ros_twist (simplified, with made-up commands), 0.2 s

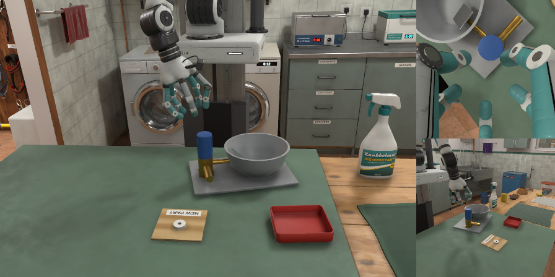R 502 59 218, -1 32 -95, 12 -94 -32, 64, tips 0 -40 147, 38 -12 147, 23 32 147, -24 32 147, -38 -12 147. Base. Camera 1451 334 568, -89 -22 -41, -22 98 -4

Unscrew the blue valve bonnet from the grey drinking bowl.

twist: {linear: {x: 0.052, y: 0.083, z: -0.046}, angular: {x: -0.70, y: 0.12, z: -0.14}}
gripper: {position: 0.064}
thumb: {thumb_x: 0.000, thumb_y: 0.000, thumb_z: 0.000}
index: {index_x: 0.000, index_y: 0.000, index_z: 0.000}
middle: {middle_x: 0.000, middle_y: 0.000, middle_z: 0.000}
ring: {ring_x: 0.000, ring_y: 0.000, ring_z: 0.000}
little: {little_x: 0.000, little_y: 0.000, little_z: 0.000}
cmd_vel: {linear: {x: 0.000, y: 0.000}, angular: {z: 0.00}}
